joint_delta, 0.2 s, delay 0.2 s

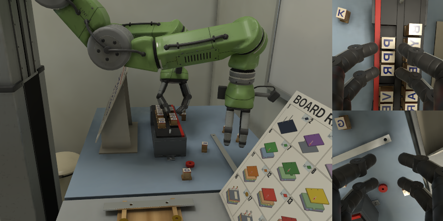R joints 8 5 23 73 135 127 -123, 510 -258 115, 0 0 -100, -34 -94 0, 27, tips 18 -21 146, 18 21 147, -18 21 147, -18 -21 146. L joints -24 -27 54 68 55 -107 59, 381 -31 111, -4 -37 -93, -100 -1 5, 24, tips 19 20 147, 18 -20 147, -18 -19 146, -18 19 146. Torso joints 834. Base. Camera 259 -884 434, 11 93 -36, 99 -11 2

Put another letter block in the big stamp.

R500501506499493511493499t500500500i500500500m500499499r500500500 L475665528363486352546500t500500500i500500500m500499500r500501500 T495 B500500500
